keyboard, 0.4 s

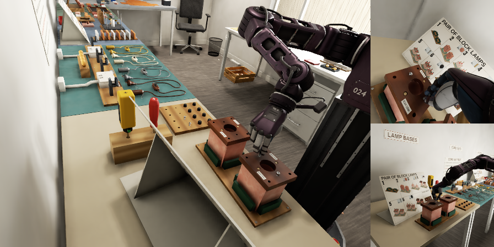R 240 366 433, 0 100 0, -70 0 -71, 1, tips 12 30 104, 20 42 106, 5 45 106, -8 34 52, -18 34 47. Base. Camera 519, 6 57 82, 99 -10 0

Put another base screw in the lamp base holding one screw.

> a1 f2 x1
